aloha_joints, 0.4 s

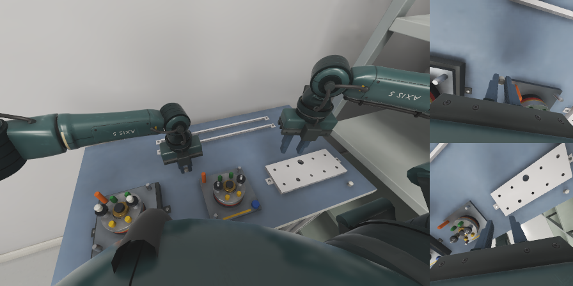R joints 90 83 -91 130 -90 90 -112, 326 -325 170, 0 0 -100, -36 -93 0, 35. L joints 84 8 -103 87 -95 76 -101, 429 -33 64, 1 0 -100, -1 -100 0, 14. Torso joints 464. Base. Camera 104 -25 530, 64 -21 -74, -32 -95 0
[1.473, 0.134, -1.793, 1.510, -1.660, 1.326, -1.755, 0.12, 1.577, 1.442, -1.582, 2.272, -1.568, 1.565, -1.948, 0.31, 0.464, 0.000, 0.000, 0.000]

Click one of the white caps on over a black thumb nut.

[1.545, 0.031, -1.730, 1.636, -1.610, 1.410, -1.542, 0.00, 1.577, 1.442, -1.582, 2.272, -1.568, 1.565, -1.948, 0.31, 0.464, 0.000, 0.000, 0.000]
